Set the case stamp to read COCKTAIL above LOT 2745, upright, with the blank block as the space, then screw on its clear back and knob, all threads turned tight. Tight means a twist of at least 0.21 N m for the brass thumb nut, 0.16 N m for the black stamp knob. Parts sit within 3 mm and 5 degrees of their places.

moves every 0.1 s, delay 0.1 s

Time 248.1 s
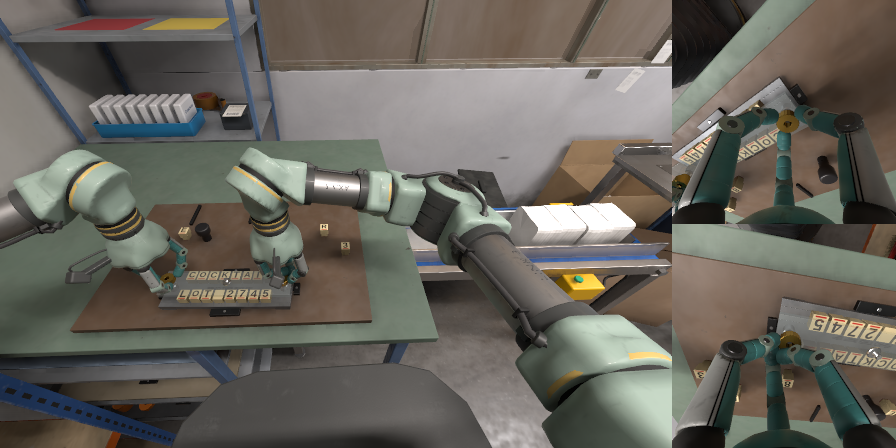C545 R472614325501600500406501533009t500487647i490502637m491488642e540568324 L412614323500600500405500532024t500523646i512490646m481490646e364559272 E497545

L499498499500569500500i498505498m504500499
L499499499500572500500
L499499499500573500500i499505499
L499499499500573500500
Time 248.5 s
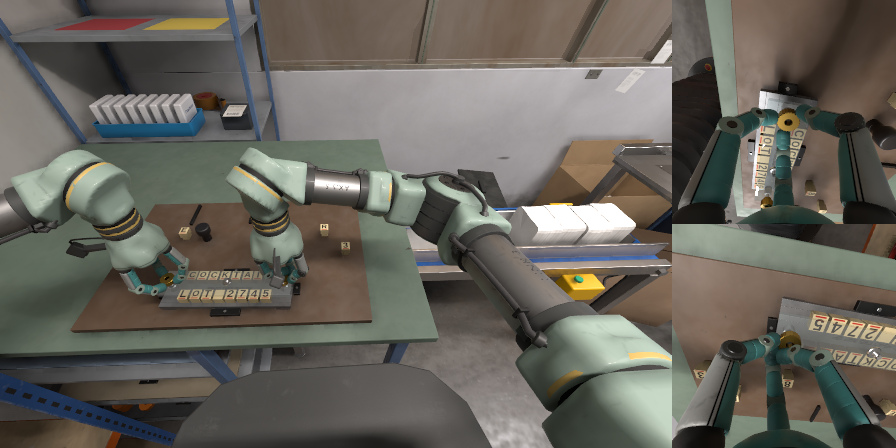C545 R472614326501600500406501533009t500487647i490502637m491488642e540568324 L412614323500600500452500588024t500524647i512491646m484489646e364555272 E497545

L500499500500573500500i498505499m501500500
L500499500500572500500
L500499500500572500500m501502499
L500499499500573500500
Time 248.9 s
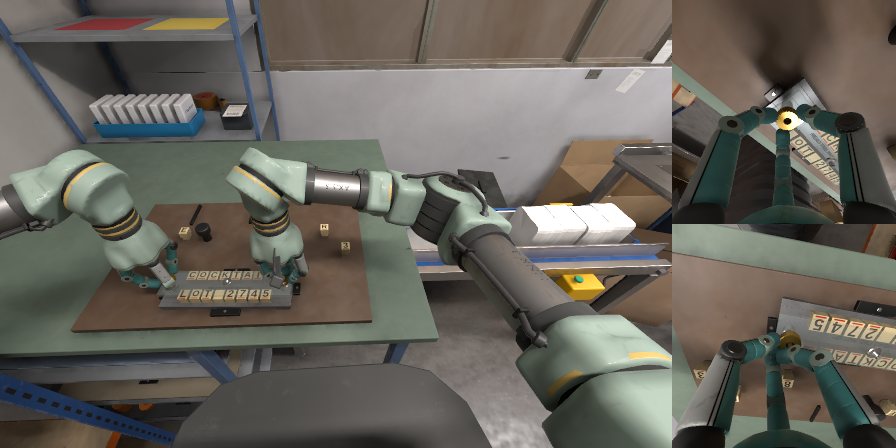C545 R472614325501600500406501533009t500487647i490502637m491488642e540568324 L411614323500600500535500594024t500525647i513490647m485490645e364552272 E497545

L500499500500573500500
L501499500500573500500
L501499500500573500500
L502499500500573500500
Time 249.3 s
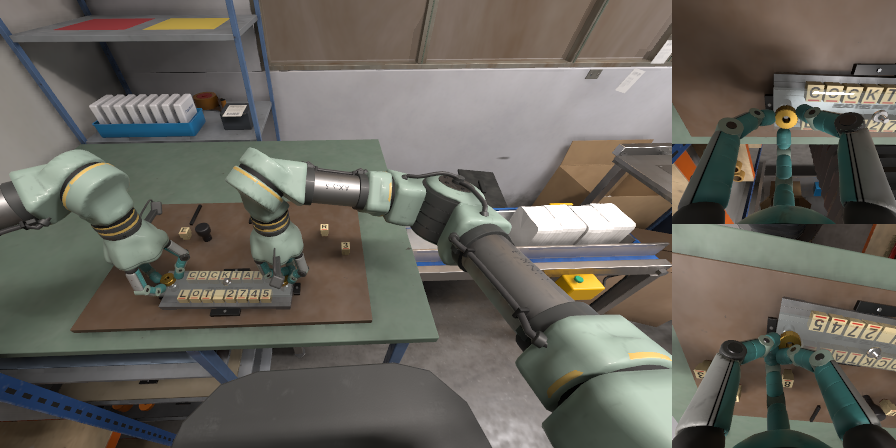C545 R472614326501600500406501533009t500487647i490502637m491488642e541568324 L411614323500600500597500524024t500524646i511486647m485491645e364549272 E497545

L502499501500573500500t500495498e503488504
L502499500500571500500i499511497
L503499500500561500500t500497499
L503498499499548500500m500498500
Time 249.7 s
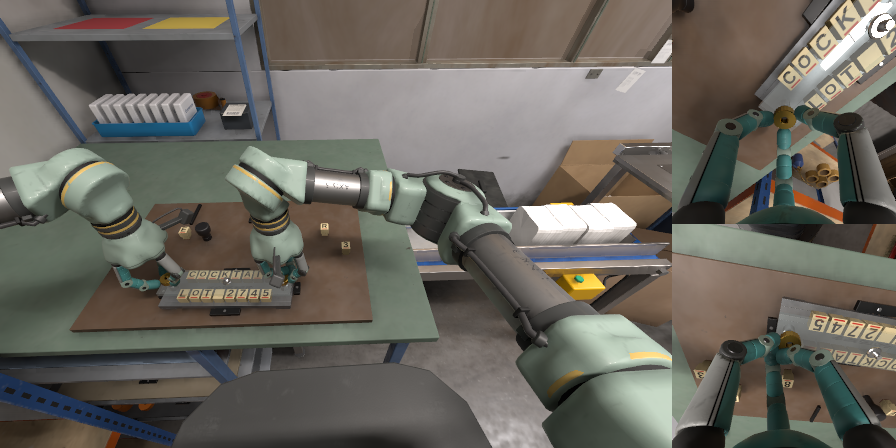C545 R472614325501600500406501533009t500487647i490502637m491488642e541567324 L411614324499600501585501447024t500522646i513486647m484491645e364545272 E497545

L502499498499529500500
Lt500499500m503498500
L501499497m503500500
hold
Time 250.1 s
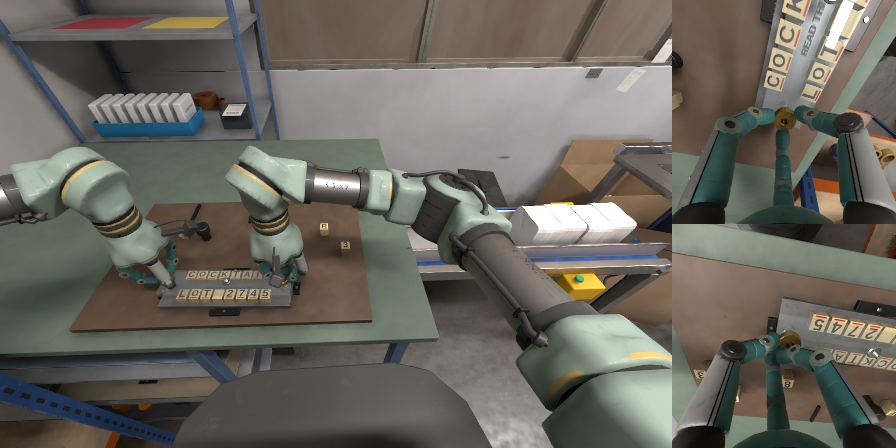C545 R472614325501600500406501533009t500487647i490502637m491488642e540567324 L411614324499600501574501433024t500522646i514488647m484489645e364544272 E497545

hold
Lt500497499i492512495m504503498
Lt500491496i483518488m514509492
Lt500482491i474523479m523514484
L502499496500501500500t500480489i471525474m526515481
L502499496500507500500i471525475
L502498496499514500500
L502498497499522500500i473525477m524514483
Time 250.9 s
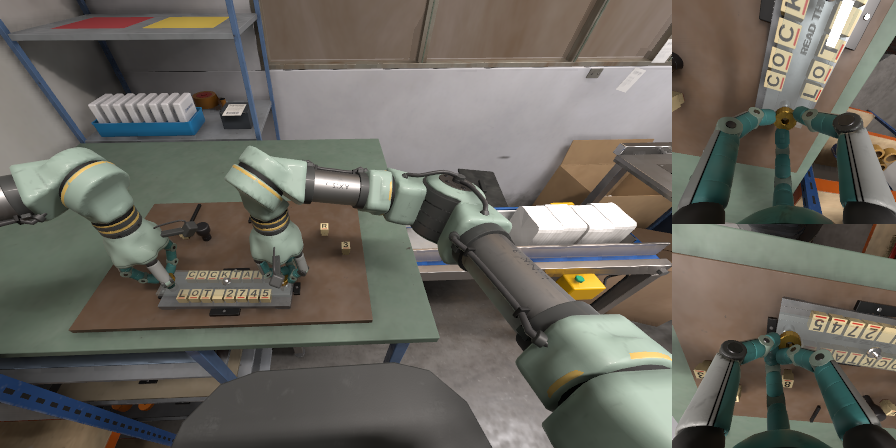C545 R472614325501600500406501533009t500487647i490502637m491488642e541567324 L411614324499600501571501429020t500520645i513488647m487490644e364544272 E497545

L502498497499529500500t500481490
L503498497499533500500
L503498497499534500500i477528477m527510482
L503498496499533500500
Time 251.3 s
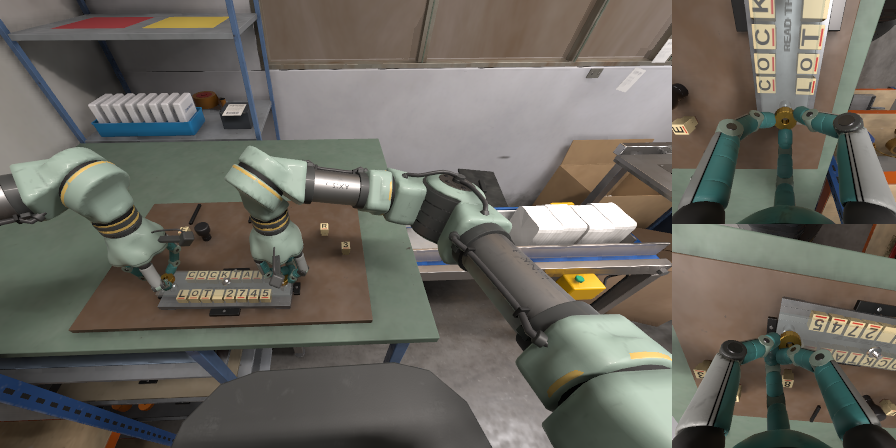C545 R472614325501600500406501533010t500487647i490502637m491488642e541567324 L411614324499600500539501408020t500521645i508485646m484495644e365542272 E497545

L503498497499532500500t500480490i480532477m529506482
L504498497499527500500i481533477m528504483
L504498497500522500500i482535477m528501484
L504498496500514499500i484536477m529499484
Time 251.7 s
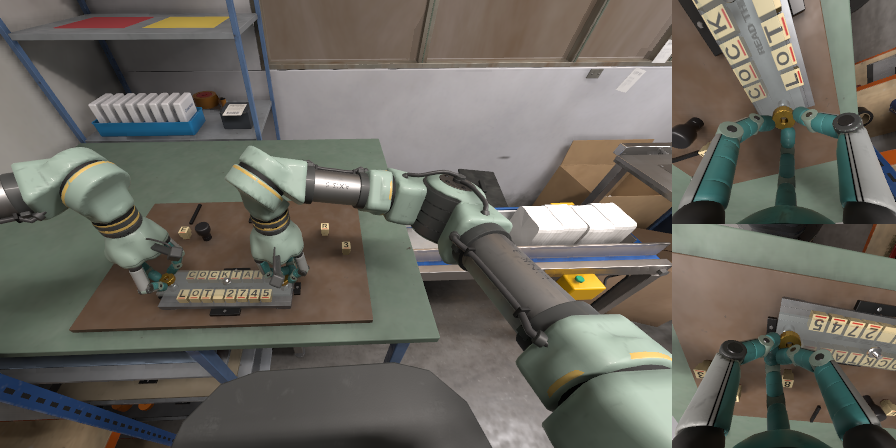C545 R473614325501600500406501533010t500487647i490502637m491488642e541567324 L411614324499600500510500401019t500520645i506484645m485498643e365541272 E497545

Lt499480490i485538477
Lt499478489i487537477m525504485
Ri492488490 L505497496
Lt499479489i489537479m516509489
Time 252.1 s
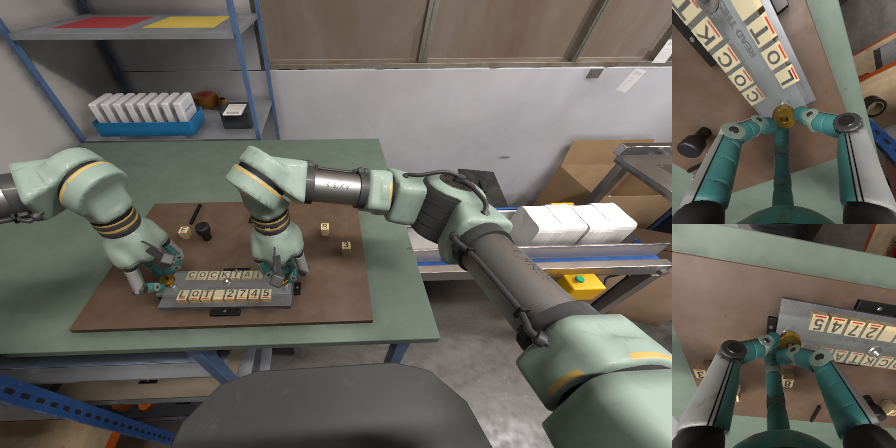C545 R473614325501600500406501533010t500487647i490502637m491488642e541567323 L411614324500600500501500400017t500521646i502486643m494488642e365541272 E497545

hold
Lt499478489i491536481m515510490
L505498496500500500500
hold
Lt499480490i494533485m512510491
L505498496500503500500t499485493i499527491m506508495
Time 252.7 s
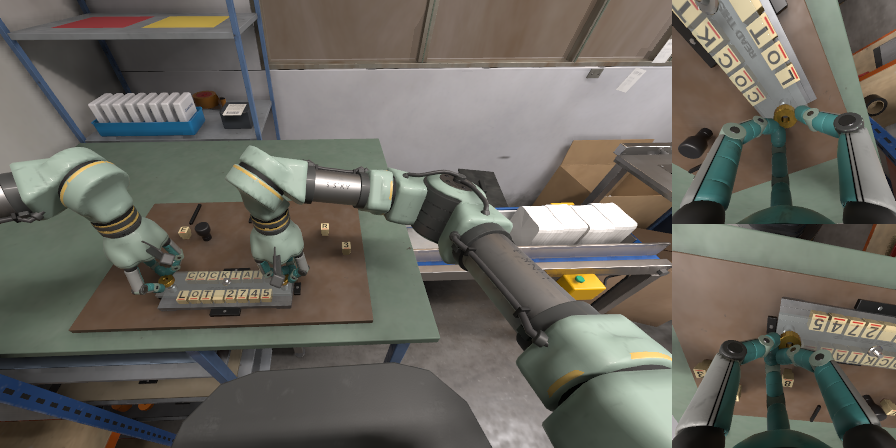C545 R473614325501600500406501533010t500487647i490502637m491488642e541567323 L411614324500600500501500400017t500522646i502486643m494489642e365541272 E497545

L505498496500507500500t499489495i502522495m502506498
L505498496499509500500t499491496i504519497m499504499
L505498495499509499500t499493498i502510499m499503500
Lt500497500i501503500m501501500
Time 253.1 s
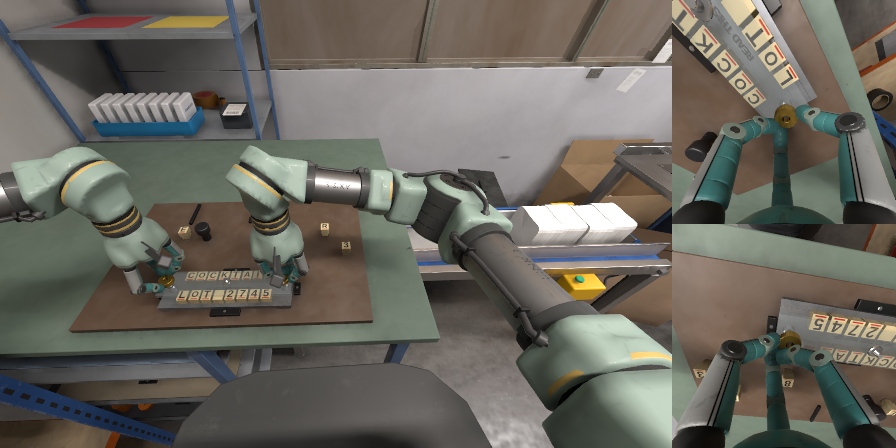C545 R472614325501600500406501533010t500487647i490502637m491488642e541567323 L411614324500600500491500400020t500524646i501485643m490490643e365541272 E497545

L504498495500499499500t500501500i501500500m502499499
L503499496500487500500t500502499i503501500m501499499
L503499496500473500500t500503499i504501500
L502500497500455500500m502500499
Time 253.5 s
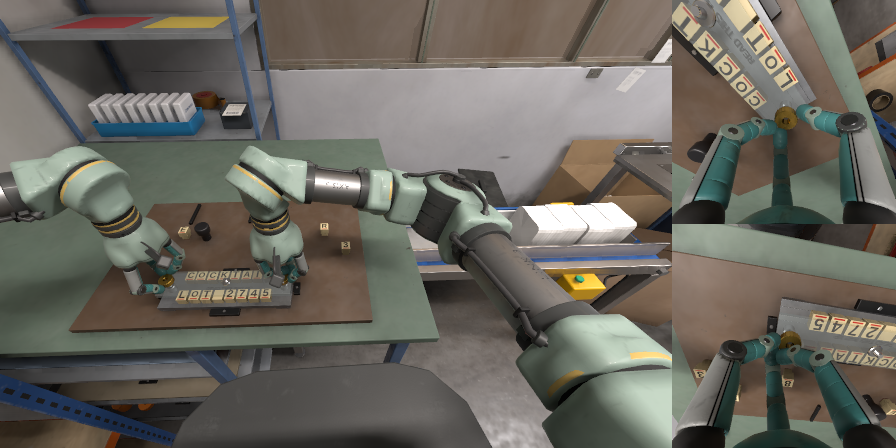C545 R472614325501600500406501533009t500487647i490502637m491488642e541567324 L412613324500600500502501400025t500526646i503483643m488487644e365541272 E497545

L501500497500439500500t500499500i503502500
L500500496500430499500t500496500i502503500m502502498
L500500496500426499500m502504498e499507500
L499500496499425499500
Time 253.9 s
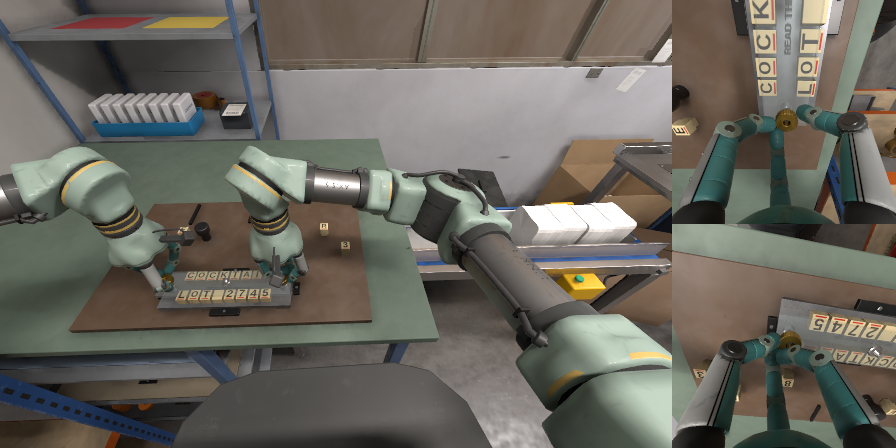C545 R472614325501600500406501533009t500487647i490502637m491488642e540567324 L412613324500600501570501428024t500523646i508484644m490483643e364544272 E497545

L500500496499425500500i498502499m501506499
L500500496499424500500
L501500497500424500500i496502498m500507499
L502501497500424499500i495503498
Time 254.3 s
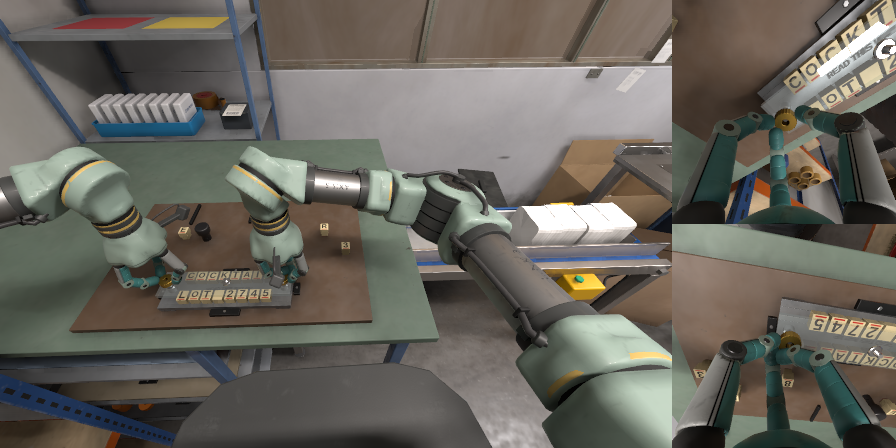C545 R472614325501600500406501533010t500487647i490502636m491488642e541567324 L411613324499600500598501520023t500523646i508484644m493483641e364547272 E497545

L502501497500425499500i495503498
L502501497500425499500m498508501
L503500498500425500500i494503497m497508501
L503500498500425500500i494503497m493511502
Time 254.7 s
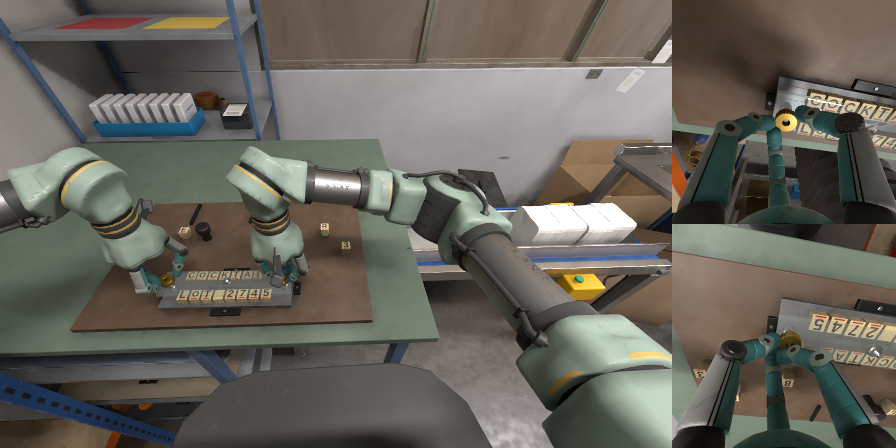C545 R472614326501600500406501533010t500487647i490502636m491488642e541567324 L411614323499600500548500588023t500523646i507484644m494484641e364551272 E497545

L503500500500425500500i493503497m495509501
L502500500501425500500m494509501
L501501501501425500500i494504497m495509501
L501501501501425500500i496503498m494509501e502508503
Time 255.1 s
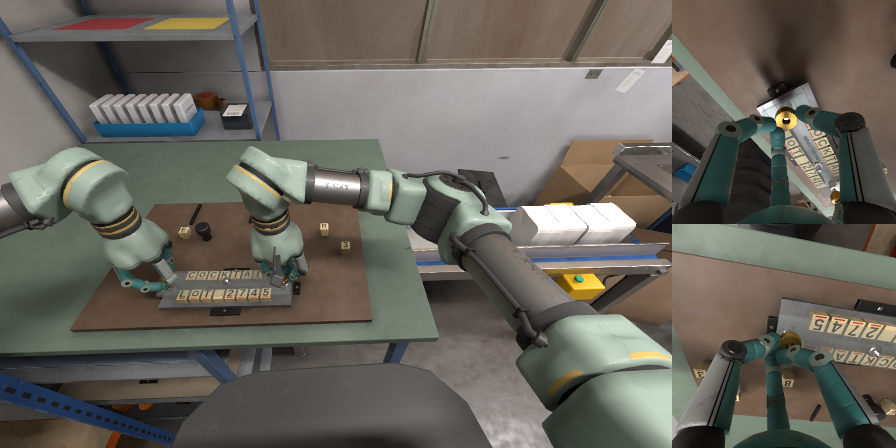C545 R472614326501600500406500533009t500488647i490502637m491488642e540567324 L412613323500600500463500593021t500524646i504484643m489488642e364554272 E497545

L500501502501424500500m496508501
L499501501500424500500t500498500i498503499
L498501501500426500500t500501501i506511503m492502503
L498501500500435500500t500499500i507510502m498499501
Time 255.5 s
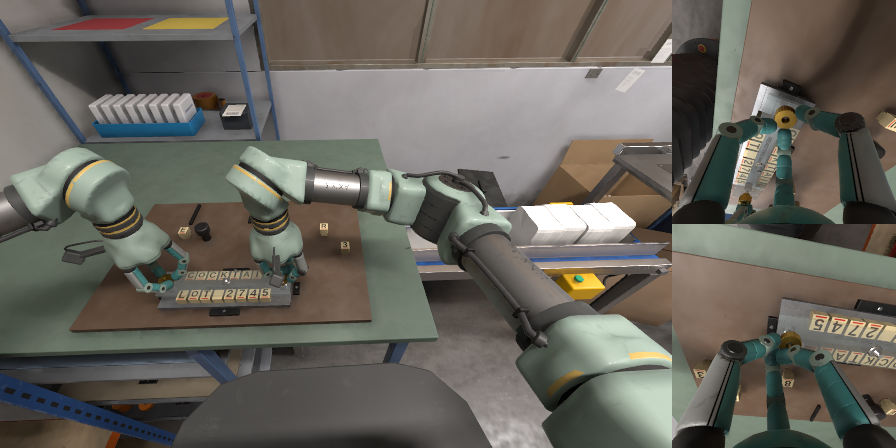C545 R472614326500600500406500533009t500488647i490502637m491488642e540567324 L412613323500600500409500541024t500524646i506484644m483493645e364557272 E497545

L498501500501448500500t500498499i504509500m503498500
L498500500501467500500t500499499i499506498m503499499
L498500499m503501499
hold
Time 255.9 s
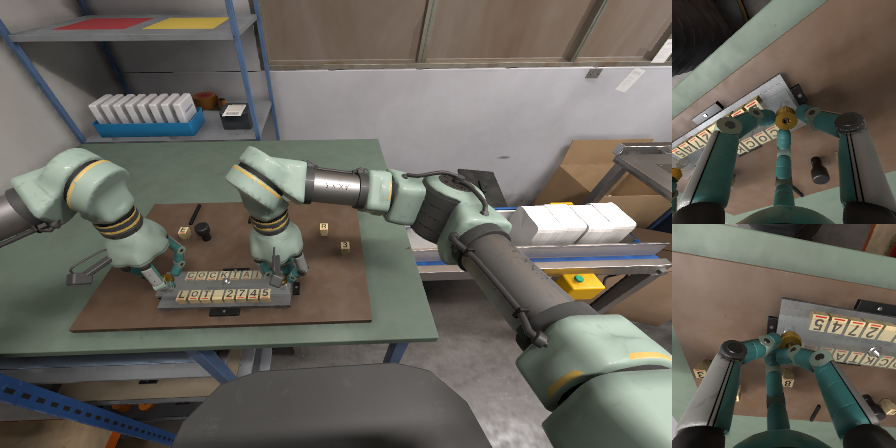C545 R472614326500600500406500533009t500488647i490502637m491488642e540567324 L412614324500600500400500497025t500524646i513488647m483490645e364560272 E497545

hold
Lm501502500
L498500499500501500500
L498500499500512500500
L498500499500526500500
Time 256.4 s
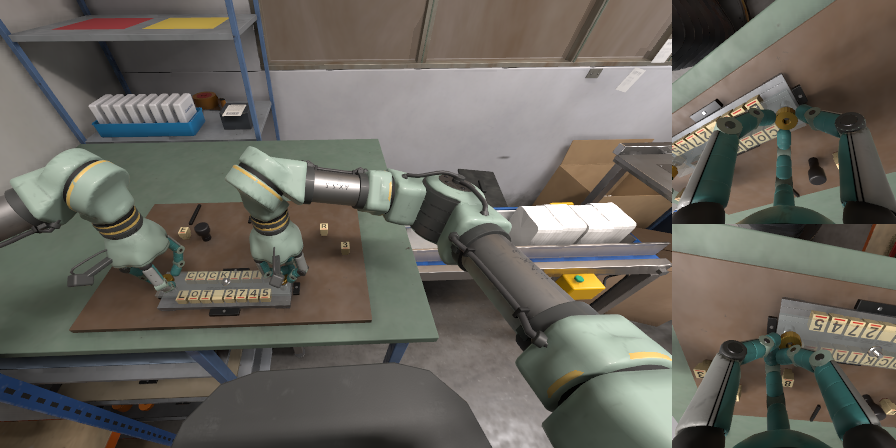C545 R472614326500600500406500533009t500488647i490502637m491488642e540567324 L412614323500600500400500504025t500524646i513488646m483491646e364559272 E497545

L497500499500545500500
L497500498500559501500
L497500498500568501500
L497499498500571500500t500498499i499508498m502499499
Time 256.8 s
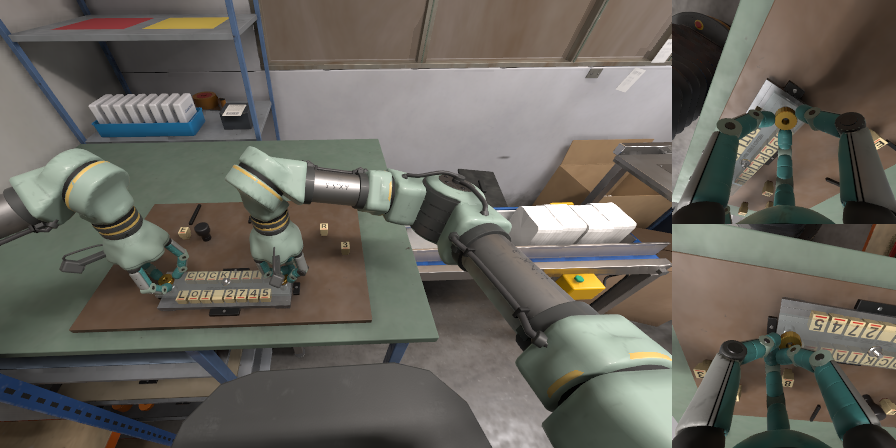C545 R472614326500600500406500533009t500488647i490502637m491488642e540567324 L412614323500600500425500566025t500524646i511486646m483492646e363557272 E497545

L497499499500572500500
L497499500500572500500i499507498
L497499500500572500500t500498500m502501499
L497499500500572500500i497504498m501502499
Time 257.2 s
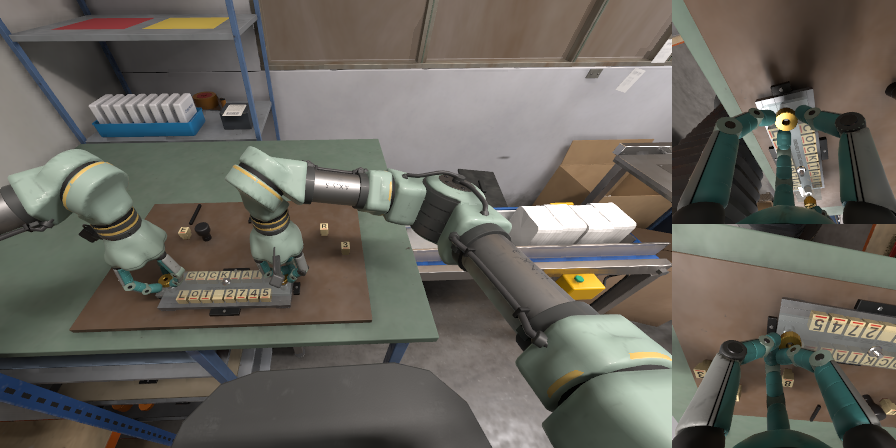C545 R472614326501600500406500533009t500488647i490502636m491488642e540567324 L411614323500600500501500600024t500523646i513488646m482491646e363553271 E497545

L498499501500572500500
L499499501500572500500t500499500m503501499
L499499501500573500500
L499499500500573500500i497504499
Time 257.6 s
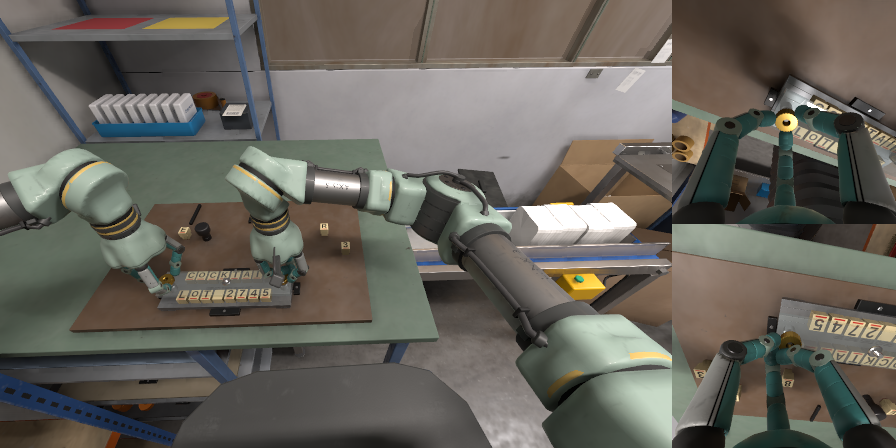C545 R472614326501600500406501533009t500488647i490502636m491488642e540567324 L411614323500600499569501572025t500523646i512488646m482491646e364550272 E497545

L499499500500573500500
L500499500500572500500e503488504
L501499500500572499500t500498499i498504499
L501499500500570499500i499504499
